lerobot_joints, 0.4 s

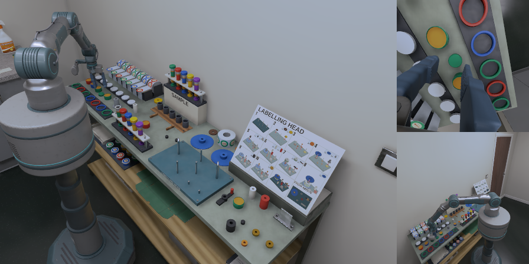R joints -49 80 58 0 43 1, 486 520 929, -1 -1 -100, -74 68 0, 50. Torso joints 470. Base. Camera -297 -1218 1902, 57 56 -60, 71 -70 2
{"j1.pos": -48.8, "j2.pos": 79.7, "j3.pos": 57.7, "j4.pos": 0.0, "j5.pos": 43.2, "j6.pos": 1.3, "grip.pos": 56, "t1.pos": 469.6, "forward.pos": 0.0, "left.pos": 0.0, "turn_left.pos": 0.0}

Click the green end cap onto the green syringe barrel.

{"j1.pos": -48.8, "j2.pos": 81.2, "j3.pos": 56.7, "j4.pos": 0.0, "j5.pos": 41.7, "j6.pos": 1.8, "grip.pos": 56, "t1.pos": 469.8, "forward.pos": 0.0, "left.pos": 0.2, "turn_left.pos": 0.0}
